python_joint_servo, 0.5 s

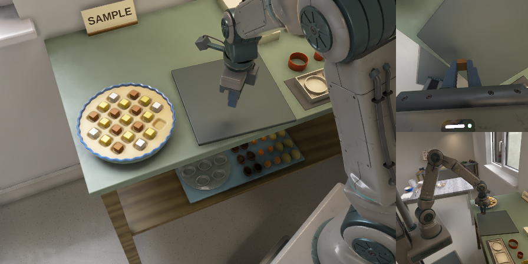R joints -10 23 -31 118 17 43 -54, 472 -116 92, 0 0 -100, 39 -92 0, 16. Torso joints 456. Camera 107 407 829, 40 -43 -81, -73 -68 1
arm.servo_j([-0.181, 0.395, -0.542, 2.062, 0.293, 0.754, -0.941])
arm.gripper.move(0.016)
torso.move(0.456)

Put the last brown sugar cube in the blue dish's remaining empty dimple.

arm.servo_j([-0.386, 0.539, -0.540, 1.845, 0.364, 0.854, -0.597])
arm.gripper.move(0.015)
